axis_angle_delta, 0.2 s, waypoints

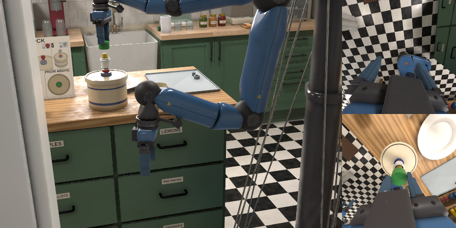R 748 -234 292, 1 0 -100, -3 -100 0, 44. L 423 354 32, 4 2 -100, 9 -100 -1, 94. Base. Camera 109 1520 638, 19 -92 -35, -98 -19 -3

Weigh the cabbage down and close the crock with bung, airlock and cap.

right position: 0.1 -0.1 -0.2; rotation: -0.40 0.92 0.02 0.4; gripper: 3.4
left position: 0.0 0.0 0.0
base: 0.0 0.0 0.0
